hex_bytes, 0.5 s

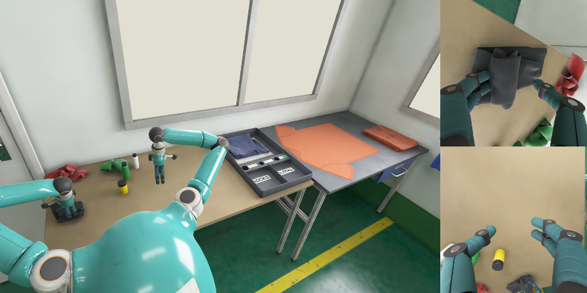R -228 775 870, 0 100 -1, 20 -1 -98, 59, tips 0 -39 145, 12 37 147, -12 38 147. L -638 882 747, -34 88 34, -62 -48 62, 71, tips 0 42 146, 12 -46 147, -12 -46 147. Base. Camera 1727, 5 55 83, 100 -8 0

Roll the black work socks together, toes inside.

8008008008008008008648008008008008008008008008007FC7FB879AD97F27F985C8007A67FA8008547FD80088F7FD800800800
